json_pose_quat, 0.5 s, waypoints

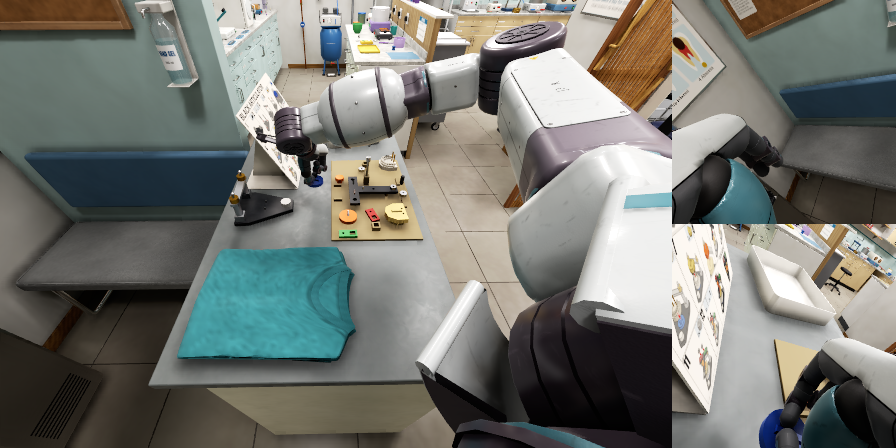R 688 -512 78, 1 -1 -100, 29 -96 2, 0, tips 24 46 133, 28 69 135, 9 56 78. L 720 174 468, 1 0 -100, -100 0 -1, 119, tips 22 14 152, 30 -130 154, 6 -130 154. Base. Head -47 45. Camera 168 -59 570, 48 -51 -71, -73 -68 0
{"right": {"position": [0.688, -0.512, 0.078], "rotation": [0.007, 0.989, 0.148, 0.006], "gripper": 0.000, "thumb": [0.024, 0.046, 0.133], "index": [0.028, 0.069, 0.135], "middle": [0.009, 0.056, 0.078]}, "left": {"position": [0.720, 0.174, 0.468], "rotation": [0.002, -0.707, 0.707, -0.002], "gripper": 0.119, "thumb": [0.022, 0.014, 0.152], "index": [0.030, -0.130, 0.154], "middle": [0.006, -0.130, 0.154]}, "base": [0.000, 0.000, 0.000], "head": [-0.818, 0.794]}

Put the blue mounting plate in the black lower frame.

{"right": {"position": [0.740, -0.398, 0.069], "rotation": [0.003, 0.956, 0.292, 0.009], "thumb": [0.025, 0.050, 0.131], "index": [0.028, 0.065, 0.133]}, "left": {"position": [0.721, 0.175, 0.467]}}
